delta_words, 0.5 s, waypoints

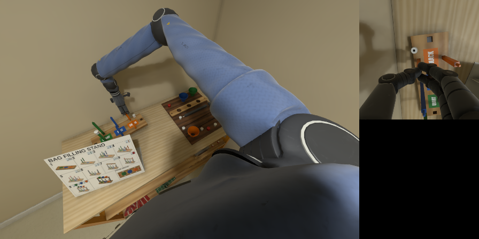R -427 719 618, 0 100 0, 47 -1 -88, 0, tips 0 -6 175, 15 5 177, -15 6 177. Base. Head -31 53. Camera 867, 0 80 60, 100 0 0

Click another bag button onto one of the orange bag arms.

R down 8 near 1 tipaway 0t500502499i500497499m500498499 B500500500
